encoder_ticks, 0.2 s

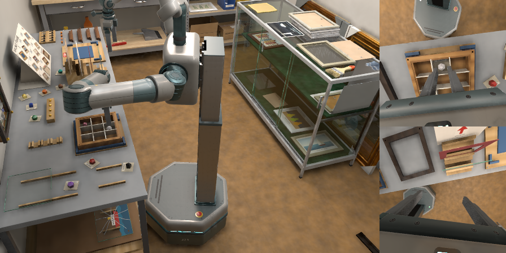R joints -22 134 23 119 124 -67 39, 481 -361 255, 0 0 -100, 0 -100 0, 128. L joints 106 39 -112 137 90 -73 -63, 414 162 84, 0 0 -100, -36 93 0, 31. Torso joints 723. Base. Camera -37 1558 1190, 2 -78 -63, -100 -4 2
1793,3569,2307,3398,3460,1285,2492,128,3250,2496,776,3611,3068,1217,1327,31,723,0,0,2048

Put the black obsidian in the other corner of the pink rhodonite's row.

1792,3570,2307,3397,3460,1285,2491,128,3250,2496,776,3610,3068,1218,1326,31,723,4,-11,2085
